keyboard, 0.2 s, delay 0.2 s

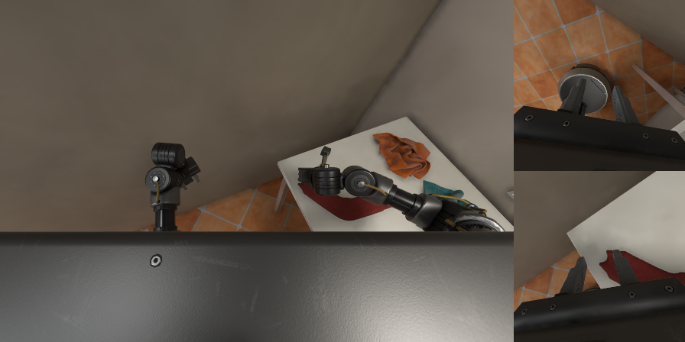R 201 685 347, 1 83 56, 100 -1 -1, 44. L -259 709 308, 1 100 0, 80 0 60, 44. Base. Head 0 63. Camera 820, 0 89 45, 100 0 0

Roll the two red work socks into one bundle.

B 0 0 -7.0
